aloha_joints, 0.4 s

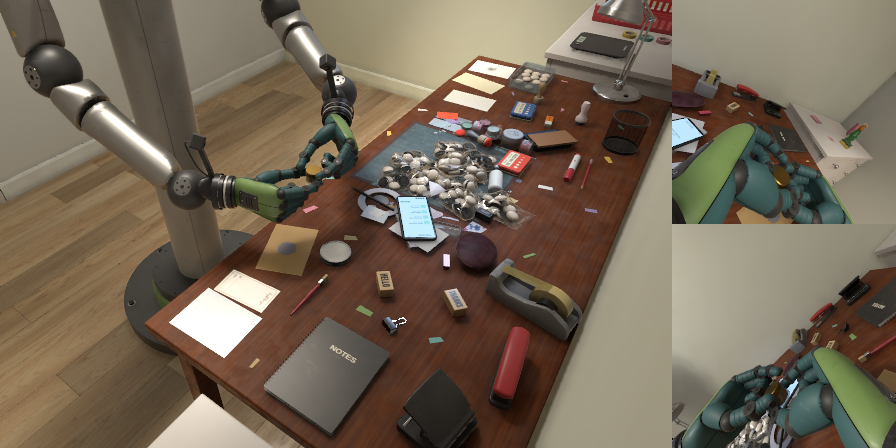R joints 17 3 -28 51 138 -36 -45, 560 59 123, 7 100 -3, 100 -7 0, 12, tips 17 29 124, 15 66 125, 7 45 63, -10 43 56, -22 42 51. L joints 8 13 -17 76 95 -28 -6, 565 60 145, 16 -94 -29, -99 -17 0, 19, tips 15 -23 124, 15 -70 125, 6 -44 75, -10 -40 66, -21 -39 60. Camera 1168 -361 648, -59 47 -65, 62 79 0
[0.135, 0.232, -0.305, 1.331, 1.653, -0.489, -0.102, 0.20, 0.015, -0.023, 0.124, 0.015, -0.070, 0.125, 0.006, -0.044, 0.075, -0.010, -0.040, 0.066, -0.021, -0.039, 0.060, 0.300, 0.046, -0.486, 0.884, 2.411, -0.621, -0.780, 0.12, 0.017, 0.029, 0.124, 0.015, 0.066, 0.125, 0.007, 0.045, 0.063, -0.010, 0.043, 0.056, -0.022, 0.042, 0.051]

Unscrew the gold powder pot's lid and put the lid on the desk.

[0.142, 0.214, -0.279, 1.292, 1.711, -0.543, -0.179, 0.19, 0.015, -0.023, 0.124, 0.015, -0.070, 0.125, 0.006, -0.044, 0.075, -0.010, -0.040, 0.066, -0.021, -0.039, 0.060, 0.305, 0.022, -0.443, 0.848, 2.406, -0.672, -0.884, 0.00, 0.017, 0.053, 0.116, 0.019, 0.042, 0.116, 0.007, 0.045, 0.063, -0.010, 0.043, 0.056, -0.021, 0.041, 0.051]
